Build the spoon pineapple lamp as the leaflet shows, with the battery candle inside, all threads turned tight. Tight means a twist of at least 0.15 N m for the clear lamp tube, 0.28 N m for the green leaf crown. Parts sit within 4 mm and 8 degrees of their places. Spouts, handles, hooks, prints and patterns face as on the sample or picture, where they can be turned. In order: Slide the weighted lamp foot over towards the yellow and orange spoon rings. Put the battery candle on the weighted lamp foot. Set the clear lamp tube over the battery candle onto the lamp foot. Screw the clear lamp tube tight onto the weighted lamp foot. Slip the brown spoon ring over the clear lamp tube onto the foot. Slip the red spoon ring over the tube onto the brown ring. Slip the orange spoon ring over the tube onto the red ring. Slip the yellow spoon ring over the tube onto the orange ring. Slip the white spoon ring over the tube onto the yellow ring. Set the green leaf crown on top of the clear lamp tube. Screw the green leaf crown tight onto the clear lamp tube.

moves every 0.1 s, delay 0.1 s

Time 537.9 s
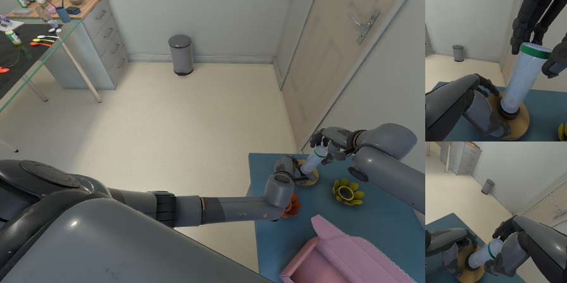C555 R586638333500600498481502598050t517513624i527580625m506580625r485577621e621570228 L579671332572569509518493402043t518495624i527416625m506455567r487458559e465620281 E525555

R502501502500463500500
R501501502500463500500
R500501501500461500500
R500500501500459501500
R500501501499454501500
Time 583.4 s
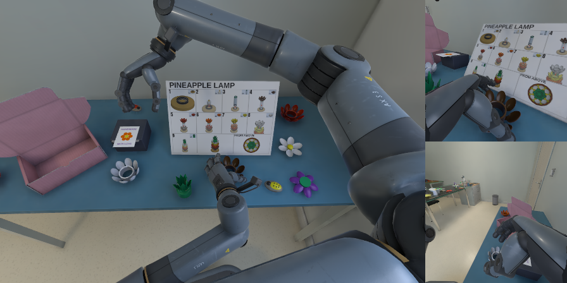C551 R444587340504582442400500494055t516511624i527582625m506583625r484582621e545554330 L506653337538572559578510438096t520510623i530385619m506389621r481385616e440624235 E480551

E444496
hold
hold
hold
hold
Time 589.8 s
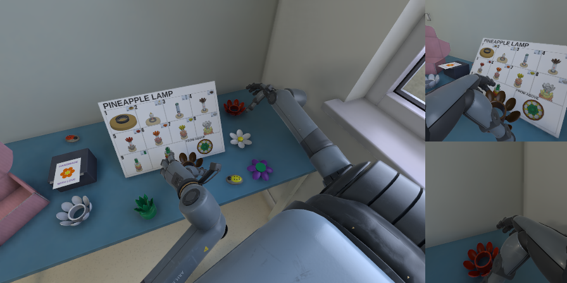C550 R537639423431570521520490598096t517480618i530613619m506615620r481614617e577606300 L479637336521572566591510460096t520510623i530385619m506389621r481385616e441624222 E465550

R498502500500501500500
R500499500
hold
hold
hold
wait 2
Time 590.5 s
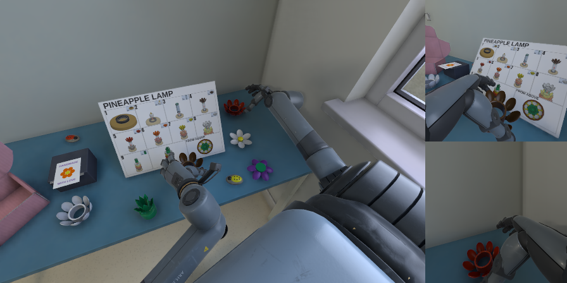C550 R536640424432570522522490597096t517480618i530613619m506615620r481614617e575608300 L479637336521572566591510460096t520509623i530385619m506389621r481385616e441624222 E465550

R500499500
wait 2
R500499499
hold
R499501500
R491509503
R483516505
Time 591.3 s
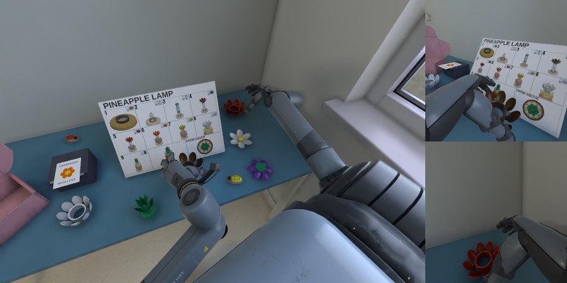C550 R536641424432570523522490597096t517480618i530613619m506615620r481614617e575608300 L479637336521572566591510460096t520509623i530385619m506389621r481385616e441624222 E465550

R479520506
R480520506
R483516505
R487512504
R490510503
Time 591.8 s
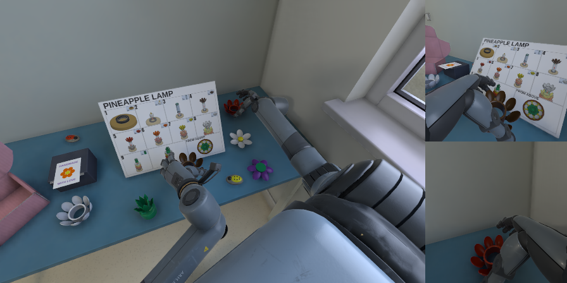C550 R526650427432570522522490597096t517480618i530613619m506615620r481614617e567610304 L479637336521572566591510460096t520509623i530385619m506389621r481385616e441624222 E465550

R493509502
R495504502
hold
hold
hold
hold
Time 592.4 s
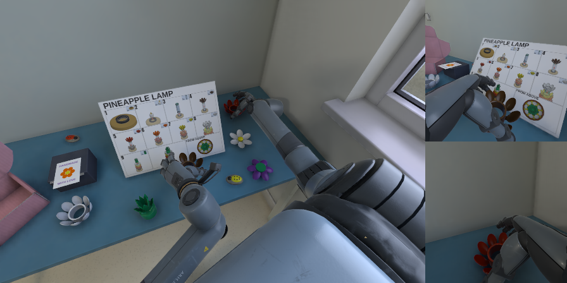C550 R523653428432570522522490597096t517480618i530613619m506615620r481614617e564610305 L479637336521572566591510460096t520509623i530385619m506389621r481385616e441624222 E465550

Rm500498501
Rt501506503m500495501
Rt501508503
Rt501505502m500495501
Rt501508503m500495501
Rt501508503m500495501
Rt501508503m500495501
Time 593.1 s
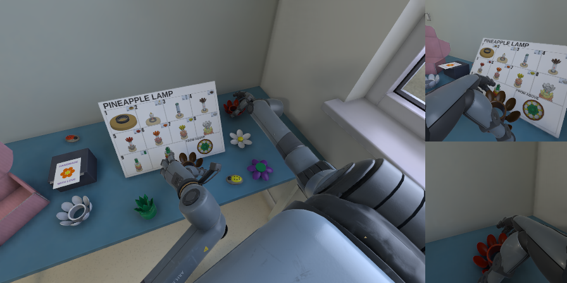C550 R523653428432570522522490597096t518488621i530613619m506608622r481614617e564610305 L479637336521572566591510460096t520509623i530385619m506389621r481385616e441624222 E465550

Rt501508502
Rt501508502
Rt500508502
Rt500508502
hold
R500498500t500508502 L499498500
R499488500 L493491501500501500500
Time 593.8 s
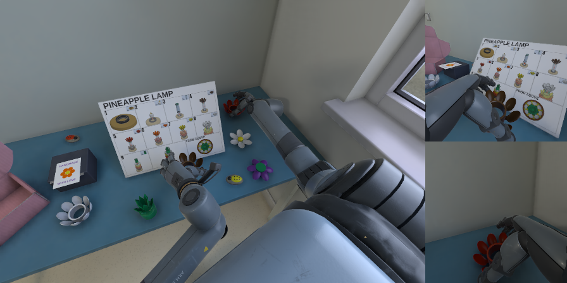C550 R523653428432570522522490597096t519492623i530613619m506609622r481614617e564610305 L479637336521572566591510460096t520509623i530385619m506389621r481385616e441624222 E465550

R496475501500501500500 L485482502500502500500
R487463503500504500500 L477473504500503500500
R478456506500507500500 L471466505500504500500e481495505
R472453507500508500500 L468461506500504500500e466489513
R471453507500507500500 L468460507500504500500e455482519
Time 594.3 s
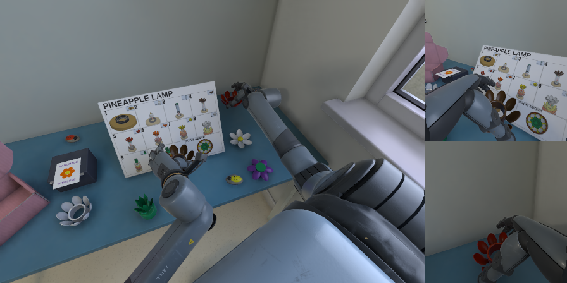C550 R517636430434570527529490595096t519493623i530613619m506610622r481614617e558612306 L468624338525572565589510455096t520509623i530385619m506389621r481385616e431622224 E465550

R471453504500506500500 L468460507500504500500e462482516
R472452501500506500500 L469460506500503500500e481489510
R473451497500505500500 L470459506500503500500e490493508
R474452493500503500500 L472461506500503500500e489491510
R475453487 L474465506500503501500
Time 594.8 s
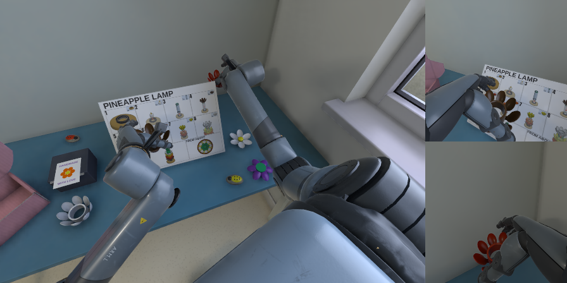C550 R504613431437570534539490592096t519493623i530613619m506610622r481614617e549611310 L453605341529572563586510450096t520509623i530385619m506389621r481385616e421616229 E465550

R476455481500501500500 L477471505500502501500
R478458474500500500500e495498503 L483478504500501500500
R480461467500498500500 L488482503
R483468461500496500500 L494490501
R483473455500496500500
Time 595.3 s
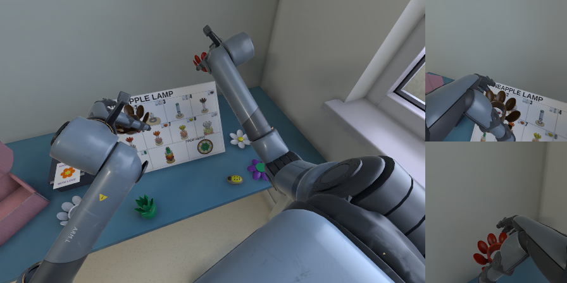C550 R492590420438570535540490591096t519493623i530613619m506610622r481614617e545610313 L442591344531572562584510447096t520509623i530385619m506389621r481385616e416611234 E465550

R484481452500495500500
R485486449500495500500
R487492448500495500500
R489495448499495500500e505511482
R490498453499495500500e506509484 L500500500500501500500
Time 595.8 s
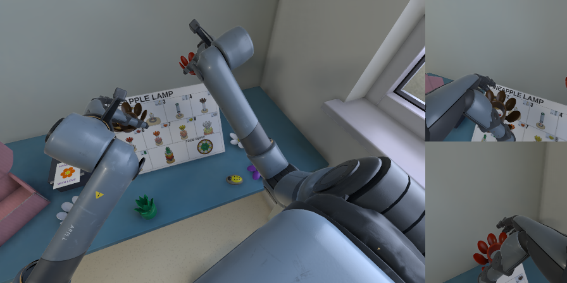C550 R484579394435569531534490594096t519493623i530613619m506610622r481614617e544615306 L442590344531572562584510447096t520509623i530385619m506389621r481385616e416611234 E465550

R491500459500496499500
R493502468500496499500
R495502477
R498501487499498500500
hold
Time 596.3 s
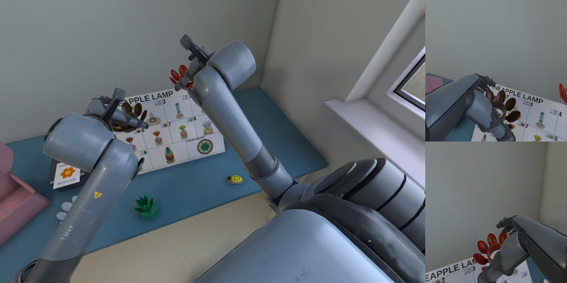C550 R480579374433569527528489595096t519493623i530613619m506610622r481614617e546619298 L442590344531572562584510446096t520509623i530385619m506389621r481385616e416611234 E465550

hold
hold
hold
hold
B500500501
B500500507
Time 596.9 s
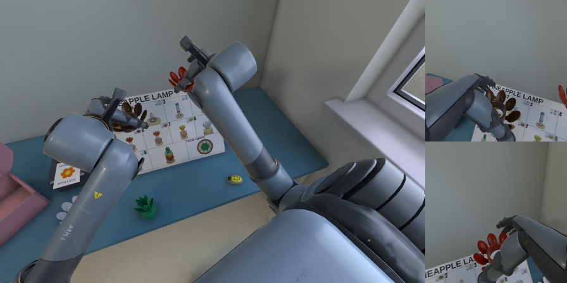C550 R480579373433570526527490596096t519493623i530613619m506610622r481614617e546619298 L442590344531572562584510446096t520509623i530385619m506389621r481385616e416611234 E465550

B500500515
B500500525
R498500499 B500500532
L498499499 B500500540
B500500547
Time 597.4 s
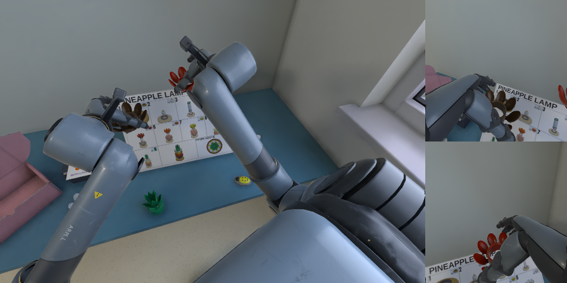C550 R479579373433570526527490596096t519493623i530613619m506610622r481614617e547619297 L442590344531572562584510446096t520509623i530385619m506389621r481385616e416611236 E465550

L499500499 B500500553
B500500558
R499499499 B500500564
B500500569
R499500500 B500500574
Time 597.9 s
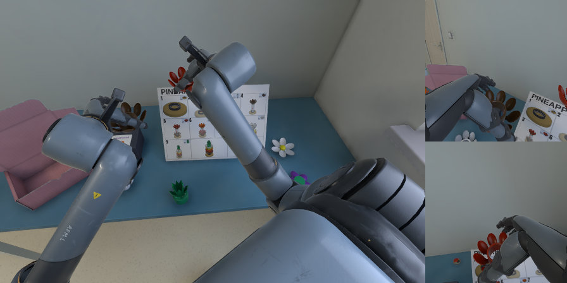C550 R479579373433570526527490596096t519493623i530613619m506610622r481614617e548619297 L441590344531572562584510446096t520509623i530385619m506389621r481385616e416611236 E465550

R499500500 L499500499500499500500 B500500578
B500500581
B500500583
B500500584
B500500586
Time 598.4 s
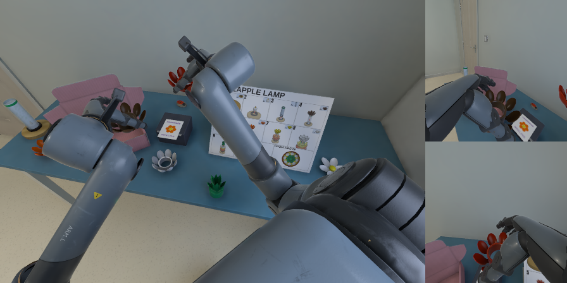C550 R479579373433570526527490596096t519493623i530613619m506610622r481614617e548619296 L441590344531572562584510447096t520509623i530385619m506389621r481385616e416611237 E465550

B500500585
B500500585
B500500583
B500500581
B500500578
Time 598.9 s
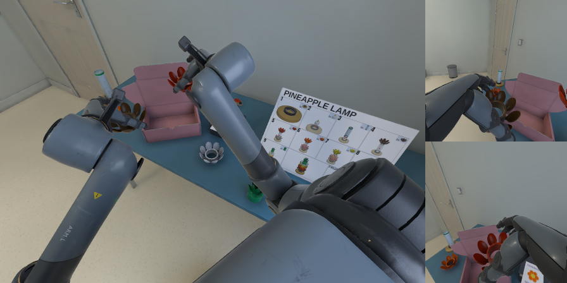C550 R479579373433570526527490596096t519493623i530613619m506610622r481614617e548619297 L441590344531572562584510447096t520509623i530385619m506389621r481385616e416611237 E465550

B500500573
B500500569
L501499500 B500500563
B500500559
B500500551
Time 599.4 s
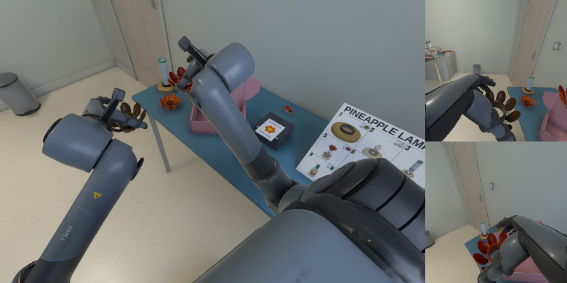C550 R479579373433570526527490596096t519493623i530613619m506610622r481614617e547619297 L441590344531572562584510447096t520509623i530385619m506389621r481385616e416611236 E465550

R501500500 B500500545
L501500500 B500500537
R502500500 B500500531
B500500523
L501500500 B500500514
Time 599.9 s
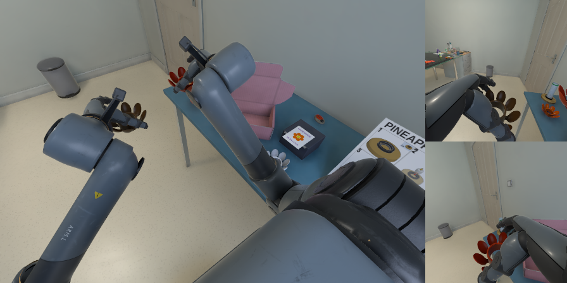C550 R479579373433570526527490596096t519493623i530613619m506610622r481614617e547619297 L441590344531572562584510447096t520509623i530385619m506389621r481385616e416611235 E465550

R501499500 L501500500500501500500 B500500506
B502500501
B507500500
L500500501 B513500499
B519500499
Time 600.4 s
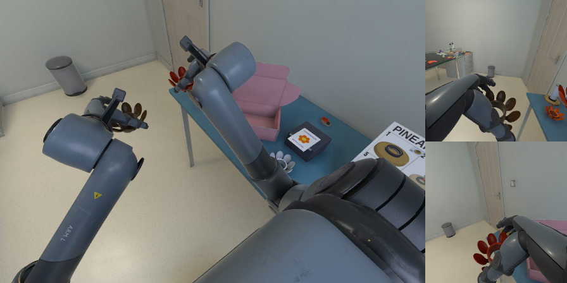C550 R479579373433569526527490596096t519493623i530613619m506610622r481614617e546619298 L441589344531572562584510446096t520509623i530385619m506389621r481385616e415611234 E465550

B525500500
B531500500
B537500500
B542500500
B546500500
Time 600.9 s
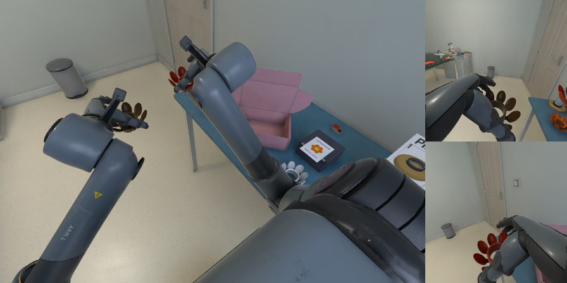C550 R479579373433570526527490596096t519493623i530613619m506610622r481614617e547619296 L442590344531572562584510446096t520509623i530385619m506389621r481385616e417611233 E465550

B551500500
B555500500
B559500500
B562500500
B566500500
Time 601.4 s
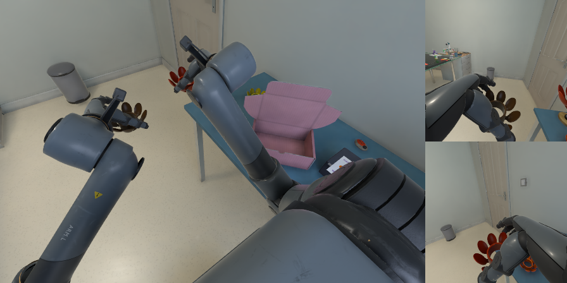C550 R479579373433570526527490596096t519493623i530613619m506610622r481614617e548619295 L442590344531572562584510446096t520509623i530385619m506389621r481385616e417611232 E465550

B569500500
B570500500
B572500500
B574500499
B575500499
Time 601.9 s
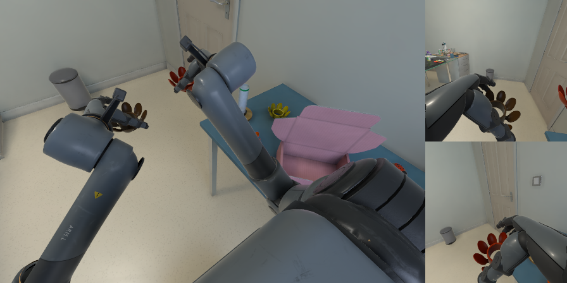C550 R479579373433570526527490596096t519493623i530613619m506610622r481614617e548619295 L442590344531572562584510446096t520509623i530385619m506389621r481385616e418611231 E465550

B575500500
B575500500
B573500500
B573500500
B572500500
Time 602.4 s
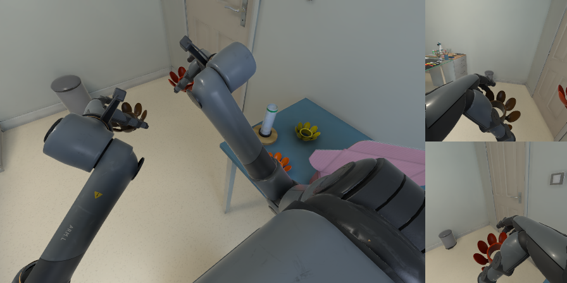C550 R479579373433570526527490596096t519493623i530613619m506610622r481614617e548619295 L442590344531572562584510446096t520509623i530385619m506389621r481385616e418611231 E465550

B570500500
B567500500
R501500499 B564500500
B561500500
B557500500
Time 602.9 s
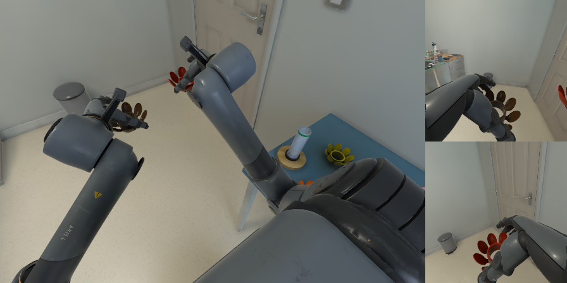C550 R480579373433570526527490596096t519493623i530613619m506610622r481614617e548619295 L442590344531572562584510446096t520509623i530385619m506389621r481385616e418611231 E465550

B551500500
B547500500
B543500500
B538500500
B532500500
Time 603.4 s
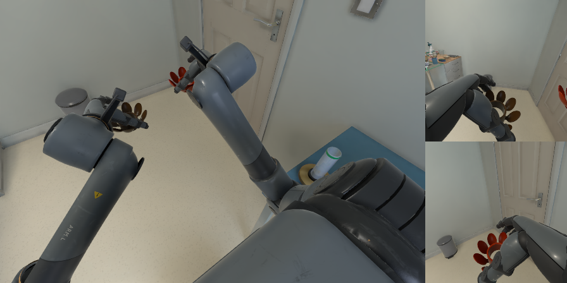C550 R480579373433570526527490596096t519493623i530613619m506610622r481614617e546619297 L442590344532572562584510446096t520509623i530385619m506389621r481385616e416611234 E465550

B526500500
B521500500
B516500500
B509500500
B504500499
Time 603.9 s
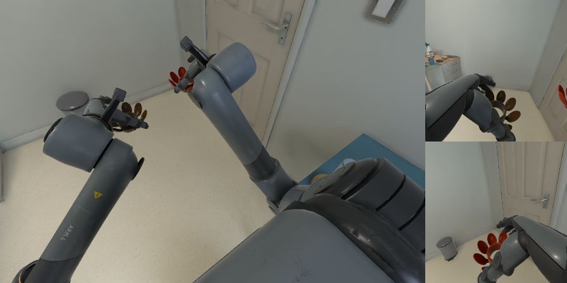C550 R480579373433570526527490596096t519493623i530613619m506610622r481614617e546619297 L442590344532572562584510446096t520509623i530385619m506389621r481385616e416611234 E465550

B500500495
B499500488
B500500479
R501500501 B500500470
L501500501 B500500462
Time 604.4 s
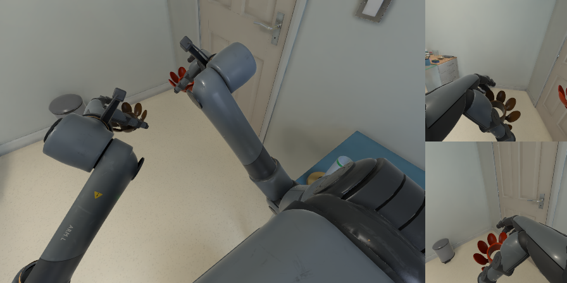C550 R480579373433570526527490596096t519493623i530613619m506610622r481614617e545619298 L442590344532572562584510446096t520509623i530385619m506389621r481385616e416611234 E465550

B500500456
R502499499 B500500450
L501500500 B500500443
B500500437
B500500431
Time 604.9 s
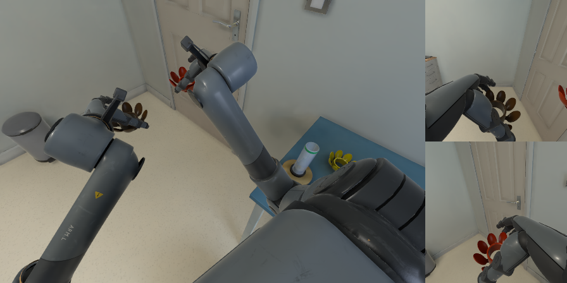C550 R480579373433570526527490596096t519493623i530613619m506610622r481614617e546619298 L442590344532572562584510446096t520509623i530385619m506389621r481385616e416611235 E465550

R501500500 B500500428
L501499500 B500500423
B500500420
R501499500500501500500 B500500417
B500500415
